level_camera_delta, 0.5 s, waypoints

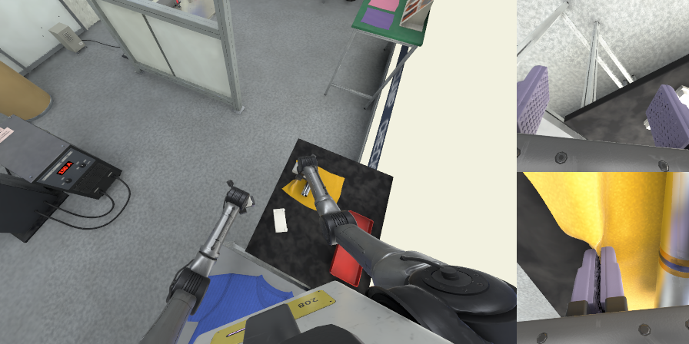R 230 922 333, -1 100 0, 88 1 -47, 3. L -80 838 149, 0 100 0, 95 0 31, 94. Base. Camera 954, 0 93 36, 100 0 0

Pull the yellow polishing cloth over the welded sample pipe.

R552458472511500521503 L500500500 B500500500
